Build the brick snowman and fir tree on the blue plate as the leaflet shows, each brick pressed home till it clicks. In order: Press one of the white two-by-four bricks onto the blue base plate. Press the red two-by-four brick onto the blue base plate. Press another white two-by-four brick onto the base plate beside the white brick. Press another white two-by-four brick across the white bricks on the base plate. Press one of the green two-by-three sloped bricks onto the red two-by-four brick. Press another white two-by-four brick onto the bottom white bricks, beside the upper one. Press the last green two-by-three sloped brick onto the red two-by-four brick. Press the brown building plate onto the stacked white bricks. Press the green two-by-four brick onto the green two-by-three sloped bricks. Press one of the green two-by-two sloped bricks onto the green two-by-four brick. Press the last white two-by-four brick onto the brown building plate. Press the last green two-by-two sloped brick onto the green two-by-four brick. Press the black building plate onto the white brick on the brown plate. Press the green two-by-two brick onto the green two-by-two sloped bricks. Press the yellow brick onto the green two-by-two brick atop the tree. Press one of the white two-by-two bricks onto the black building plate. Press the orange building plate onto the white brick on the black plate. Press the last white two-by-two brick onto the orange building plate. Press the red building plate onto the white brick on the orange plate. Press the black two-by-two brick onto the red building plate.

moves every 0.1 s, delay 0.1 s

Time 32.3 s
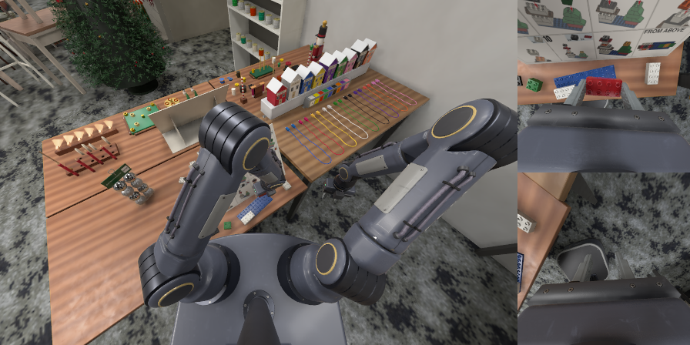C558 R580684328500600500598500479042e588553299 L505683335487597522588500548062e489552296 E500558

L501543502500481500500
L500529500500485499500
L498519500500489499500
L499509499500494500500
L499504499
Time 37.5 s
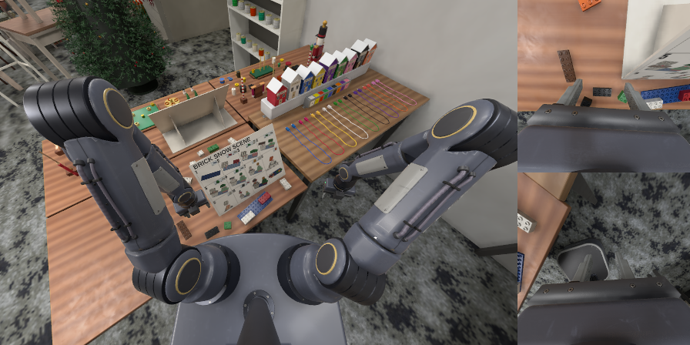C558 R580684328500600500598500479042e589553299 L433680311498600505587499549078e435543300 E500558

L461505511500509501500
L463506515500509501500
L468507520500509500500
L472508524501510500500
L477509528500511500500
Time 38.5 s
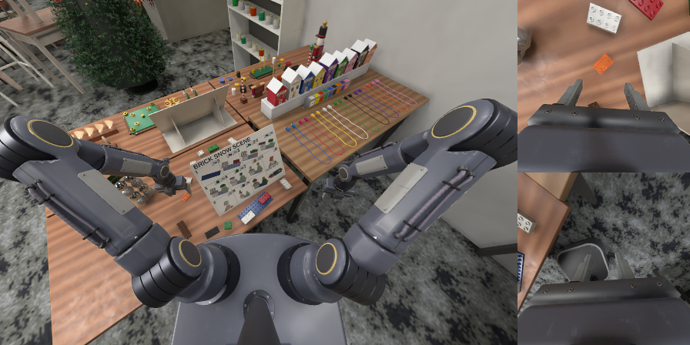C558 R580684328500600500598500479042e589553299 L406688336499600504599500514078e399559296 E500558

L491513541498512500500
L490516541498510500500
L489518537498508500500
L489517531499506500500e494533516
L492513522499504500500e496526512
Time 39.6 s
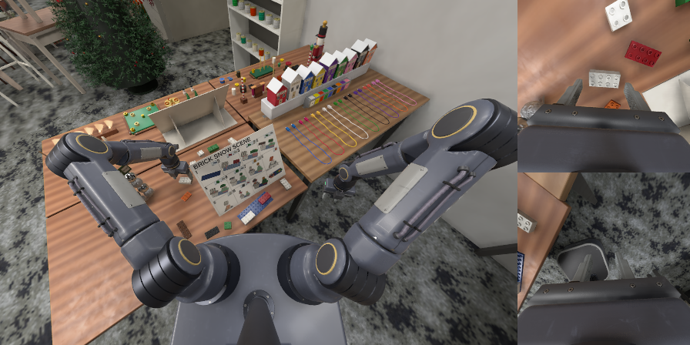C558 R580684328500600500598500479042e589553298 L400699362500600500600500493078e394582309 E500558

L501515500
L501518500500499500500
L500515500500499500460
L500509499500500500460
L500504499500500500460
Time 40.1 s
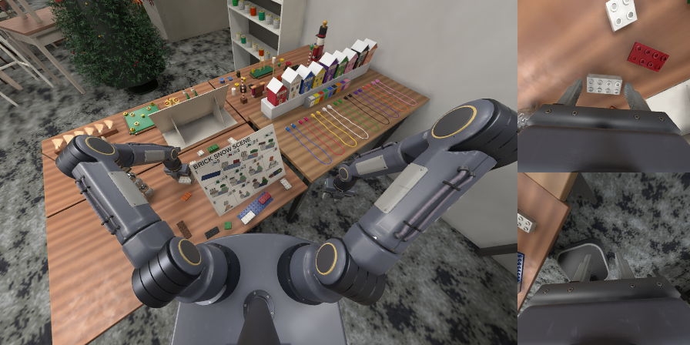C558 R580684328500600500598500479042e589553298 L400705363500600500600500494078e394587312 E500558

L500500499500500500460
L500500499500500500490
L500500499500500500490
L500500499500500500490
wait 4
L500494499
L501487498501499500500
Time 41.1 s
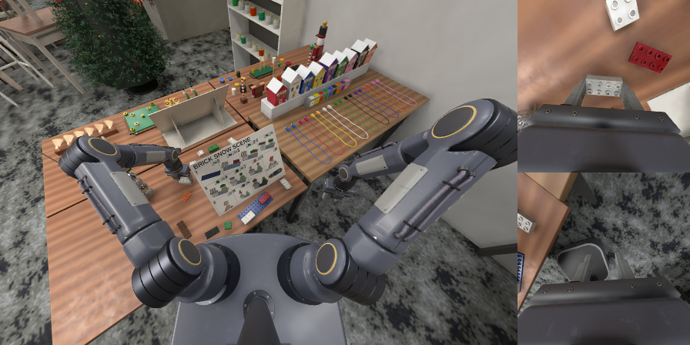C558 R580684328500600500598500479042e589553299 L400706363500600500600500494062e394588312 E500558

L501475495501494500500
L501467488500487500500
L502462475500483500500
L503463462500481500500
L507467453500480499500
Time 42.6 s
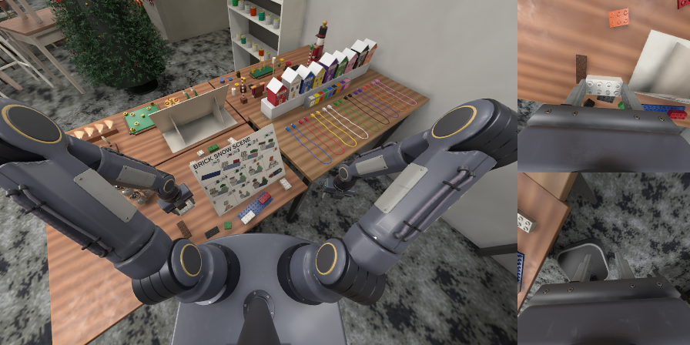C558 R580683328500600500598500479042e589553299 L424677312500600500572500569062e414544289 E500558

L555505488
L557507495
L556509501
L556512507
L555515511e552515518
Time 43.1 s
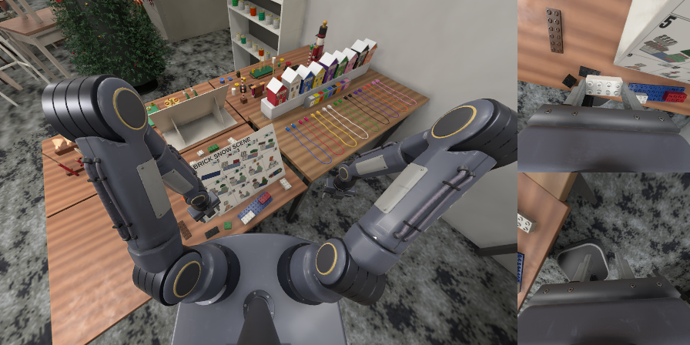C558 R580684328500600500598500479042e589553299 L451680307500600500572501570062e444544302 E500558

L551518515e542519518
L547521518e537523519
L539524517e533526518
L527525513e528525516
L515521507e522521511
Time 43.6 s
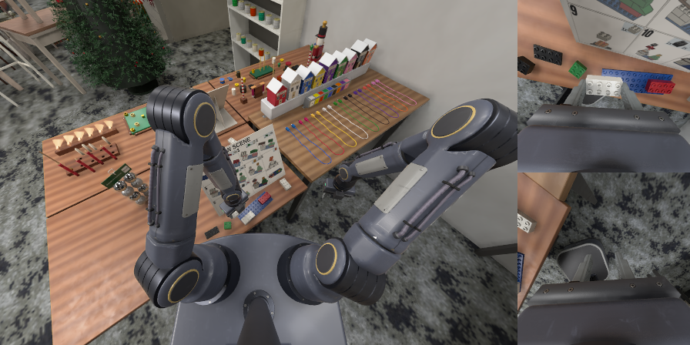C558 R580684328500600500598500479042e589553299 L476690314500600499571501570062e467554311 E500558

L506514503e515514506
L501508500e508508503
L499503499e503503502
Le500501501
hold
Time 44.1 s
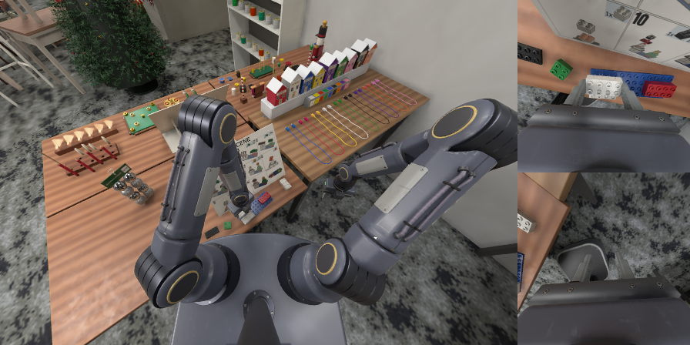C558 R580684328500600500598500479042e589553299 L481697316500600500572500570062e474560314 E500558

hold
hold
L499504501
L499509502
L499513501
L500513499
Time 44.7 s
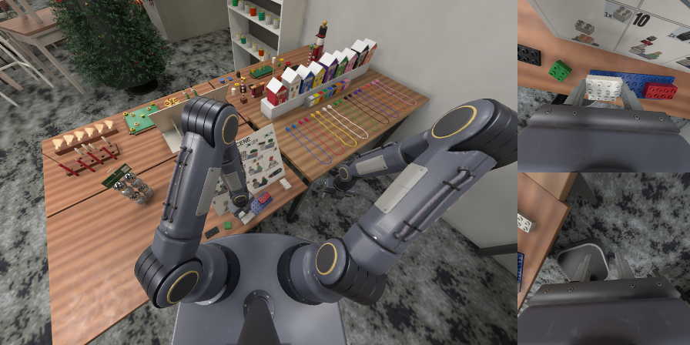C558 R580684328500600500598500479042e589553299 L480699317500600500572500570062e475562316 E500558

L500510498
L500507498
L500505499
L500505499
L499506499
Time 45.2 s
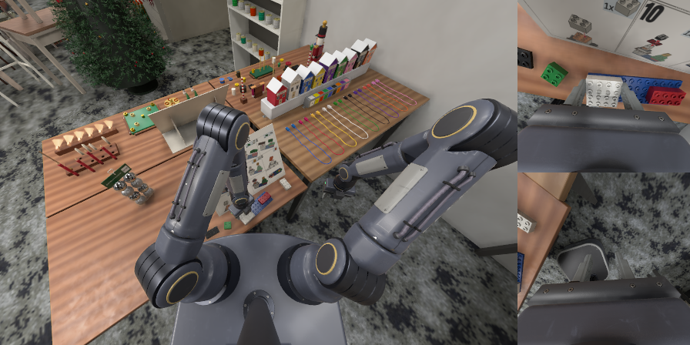C558 R580684328500600500598500479042e589553299 L481704317500600500572500570062e480567317 E500558

L499508499
L499510499
L499512499
hold
hold
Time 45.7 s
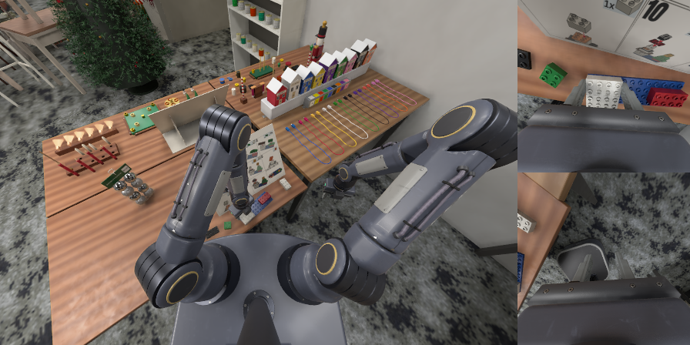C558 R580684328500600500598500479042e589553299 L481705317500600500572500570062e481568317 E500558

hold
L499505499
L499501499501500500512
L499500499
hold
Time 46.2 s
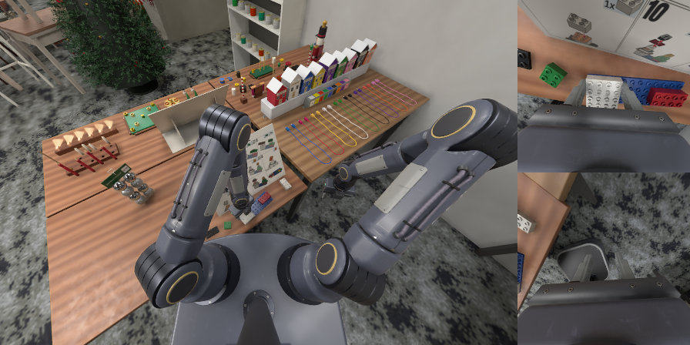C558 R580684328500600500598500479042e589553299 L481705317500600500572500570062e481568317 E500558

hold
hold
hold
R498496500500497500504 L499489499
R497493501500495500500 L499478499
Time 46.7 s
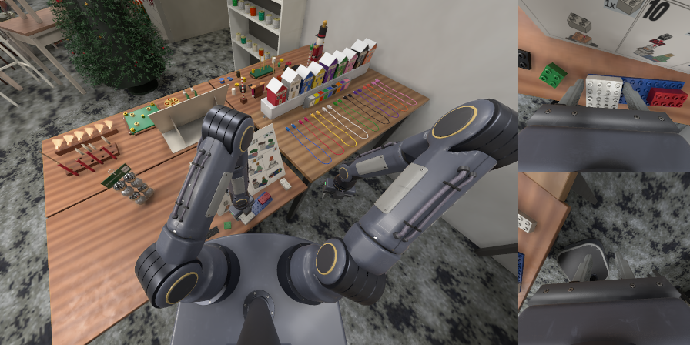C558 R580684328500600500598500479042e589553298 L481705317500600500572500570074e483568316 E500558

R493490503501494500500 L498467499500501500500
R489491506501493500500 L495462497500502500500e453467491
R485492508500492500500 L488455495500503500500e441463485
R483494510500493500500 L480452494500503500500e434463477
R481495511500493500500 L472453491499503500500
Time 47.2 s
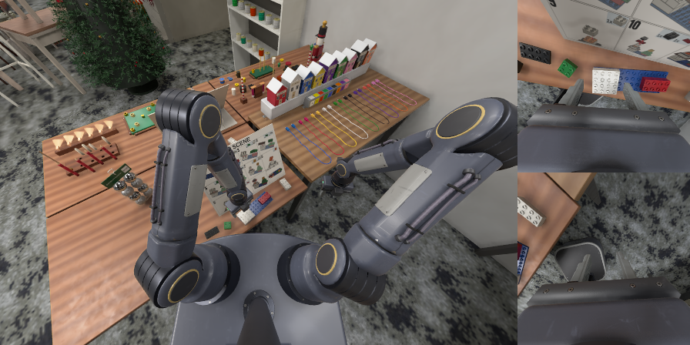C558 R576680330500600500600500490046e588551297 L479688316500600501573500568074e464553311 E500558

R481497511500493500500 L466456490499504500500
R481498512500493500500 L459460491500504500500
R481500512500493500500 L456465492500503500500
R481501512500493500500 L452469494500503500500
R481501511500492500500 L449473497500504500500
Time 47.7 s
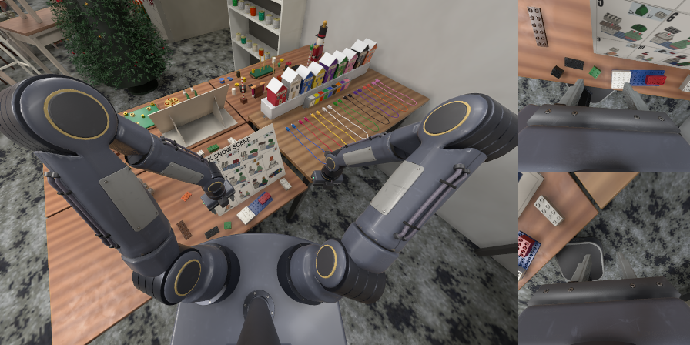C558 R567679337500600500600500502046e584552302 L461666312500600500577500564074e431538290 E500558

R482501511501492500500e495507511 L447478502500504500500
R481502511501493500500e495508512 L446481507500504500500
R482504512500493500500 L446485513499503501500
R482504512500493500500 L447488518500504501500
R482505512500493500500 L449492526500504501500
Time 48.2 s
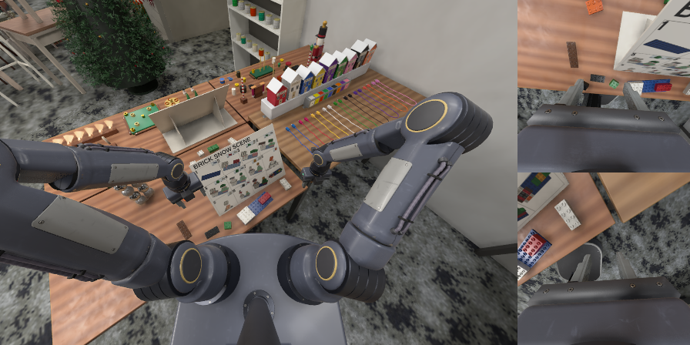C558 R557680343500600500599500516046e581556308 L434655314501600500581499559074e418535269 E500558

R482505511500493500500 L452496531500504501500
R483506510500493500500 L458501537500504500500
R483507510501493500500 L463504542500504500500
R483508511501493500500 L468508546500503501500
R483509511500492500500 L474511548501503501500
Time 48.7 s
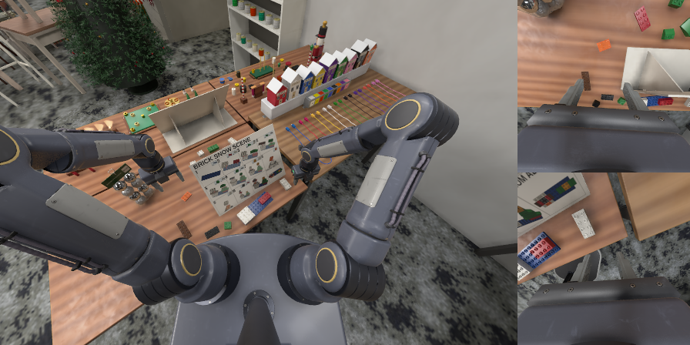C558 R548683349500600500596500528046e576560314 L411654331501600500585499553074e413539276 E500558

R484510510500492500500 L480514550501503501500
R485511509500493500500 L484517552501504500500
R486513509500493500500 L489521552500504500500
R487514508500493501500 L493524550500504500500
R488516507501493501500 L498529548501504501500
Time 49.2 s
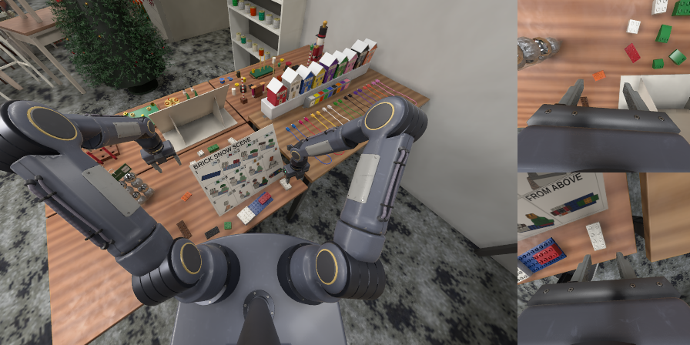C558 R540689354501600500592500540046e572567321 L400662357501600499588500548074e409553297 E500558

R490517505501493500500 L500534543501503501500e497543537
R494516503500493500500 L501536531501503500500e497540530
R496514502500493500500 L500534520501503500500e498533522
R499510501500494500500 L501525510501503500500
R500506500500496500500 L502516503501502501500
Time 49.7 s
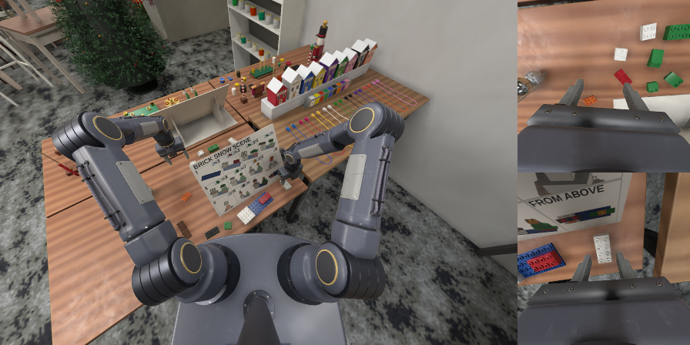C558 R536697357500600500586500552046e568574326 L399679376501600499591500543074e407572314 E500558

R501502499 L501507500
hold
hold
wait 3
L502498499
hold
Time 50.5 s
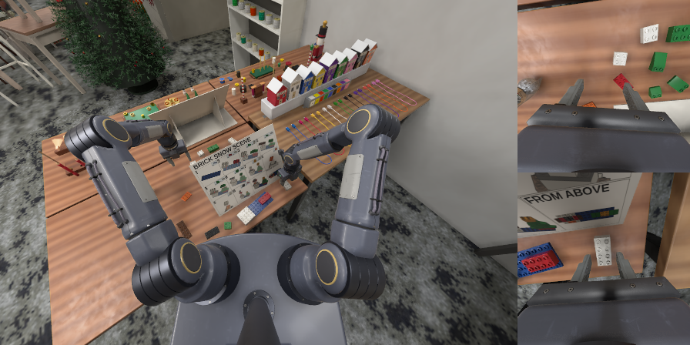C558 R535699357500600500584500554046e568576327 L400684377500600500591500541074e407576316 E500558

hold
hold
R500508499
R499516500
R500519499
R500515499501499500460
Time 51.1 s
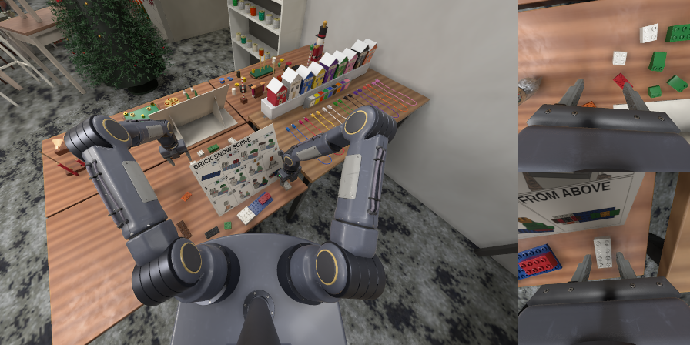C558 R535702357500600499584500554046e567578328 L400683377500600500591500541074e407575316 E500558

R501509499501499500460
R500504500500500500460
hold
R500500499500500500465
hold
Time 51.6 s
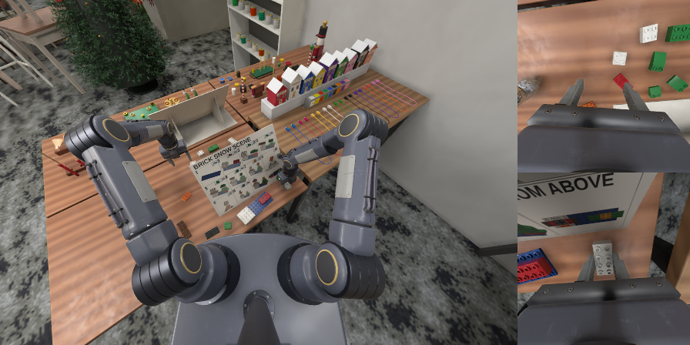C558 R535707357500600500584500555030e566581330 L400683377500600500591500541074e407575316 E500558

hold
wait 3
R501494499
R500487498
R494477494500499500500
R487470488500498500500
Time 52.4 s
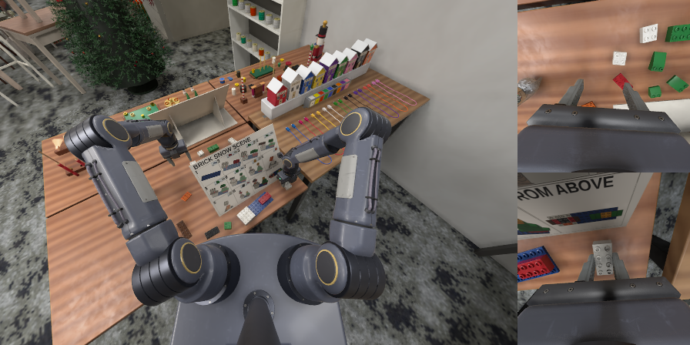C558 R535704357500600500583500555030e566579329 L400684377500600500591500541074e407575316 E500558

R475471477500497500500e490476490
R465476469500496500500
R459483464500496500500
R458488463500496500500
R458492463500497500500
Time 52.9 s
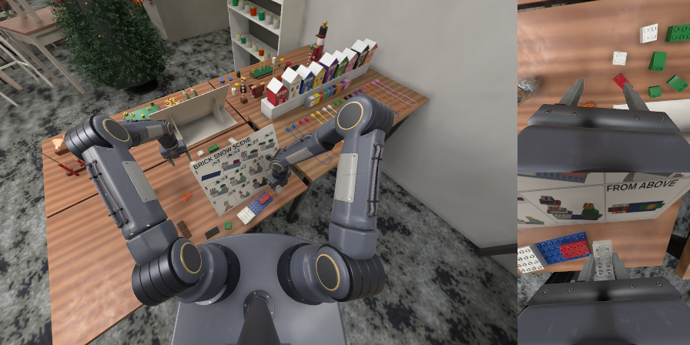C558 R519692344500600500580499560030e558567324 L400684377500600500591500541074e408575316 E500558

R457494462499496501500
R457497462499496501500
R457500461500496500500
R457502462500497500500
R458504463500497500500e458504491
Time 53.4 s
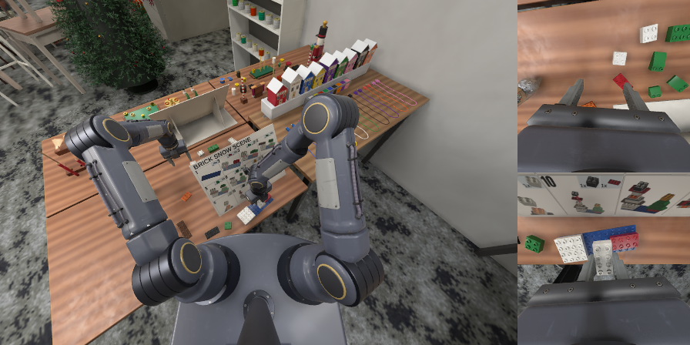C558 R497690324501600500576499565030e537563320 L400684377500600500591500541074e408575316 E500558

R464507468500496501500e463508492
R471510474500496501500
R482511483500497500500
R491510491500498500500
R497506497
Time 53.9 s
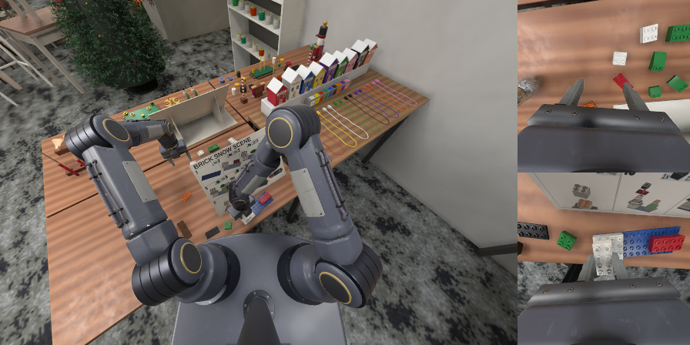C558 R482694311501600500572499569030e518565315 L400683377500600500591500541074e408575316 E500558

R500503499 L501499499
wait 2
R501499499
hold
R501500499
R501503499
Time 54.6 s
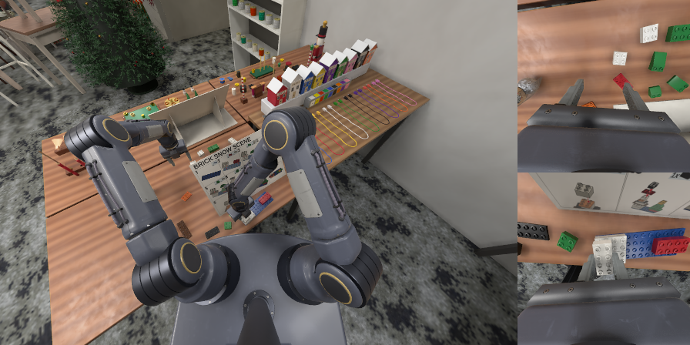C558 R481696311500600500572500570030e516567315 L400683377500600500591500541074e408575316 E500558

R501507499
R501507499
R501506499
R501505499
R501506499
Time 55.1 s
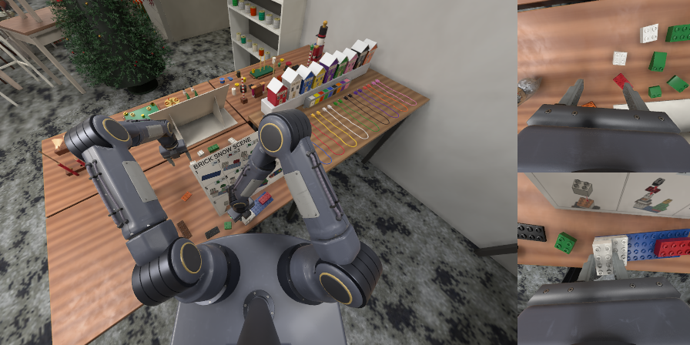C558 R482699311500600500572500570030e514569316 L400683377500600500591500541074e408575316 E500558

R501505499
R501506499
R501508499
R501509499
R501509499
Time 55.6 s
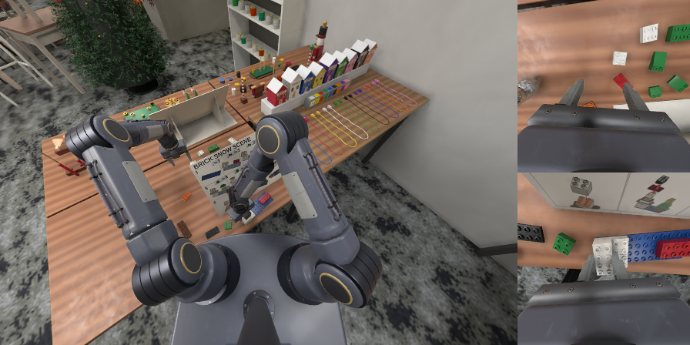C558 R481700311501600500571500570030e512570316 L400684377500600500591500541074e408576316 E500558

R501511499
hold
hold
R501506499
R501501499500500500512
R501500499
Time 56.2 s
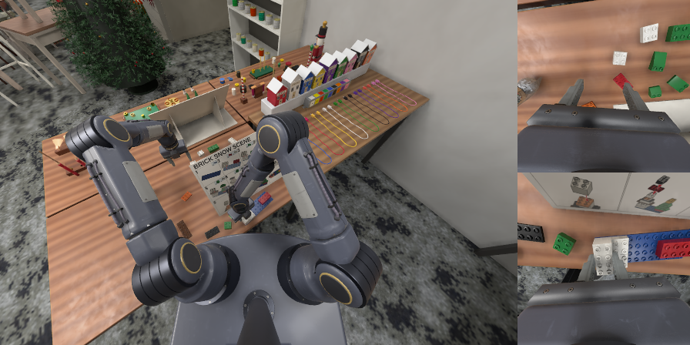C558 R481700311500600500571500570030e512570316 L400684377500600500591500541074e408576317 E500558

hold
R501499499
hold
hold
hold
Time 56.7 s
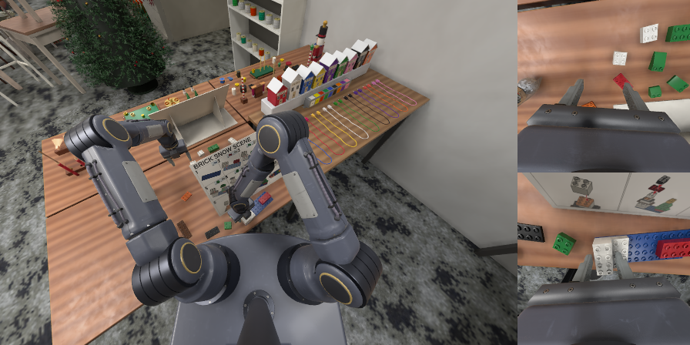C558 R482700311500600500571500570042e513570316 L400683377500600500591500541074e408575316 E500558

R501489499 L502495499500500500472
R502479499500501500500 L503491501
R507471500500503500500 L508488504
R516469502500504500500 L512489507
R530470505500505500500 L517491510
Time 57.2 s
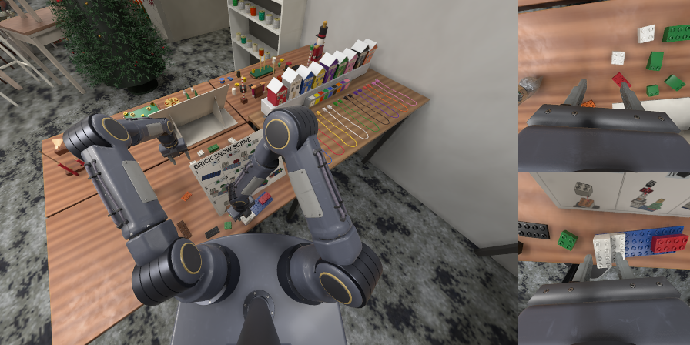C558 R483693311500600500572500569042e518565315 L401681378500600500591500541056e409574316 E500558

R543474507500506500500 L521494513
R551480508500507500500e548480497 L523497515
R553485508500507500500e548484497 L522501514
R554489509500507500500 L522504514
R555492509500507500500 L522505514
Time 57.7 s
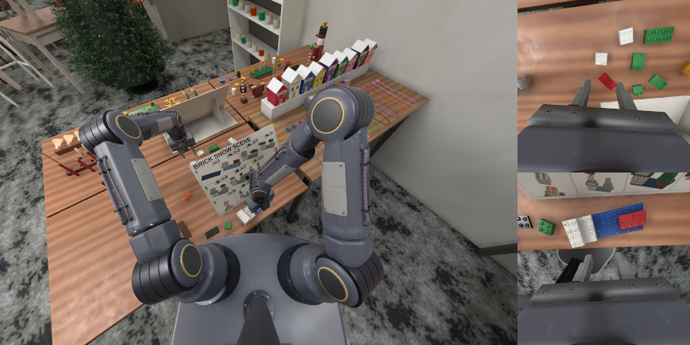C558 R503681315500600500579500561042e539553312 L411679385500600500591500541046e414576320 E500558

R556494509500507500500 L521507514
R555495509500507500500 L520508513
R554497509500507500500 L519511512
R554498509500507499500 L519513512
R556500509500506499500 L518516511
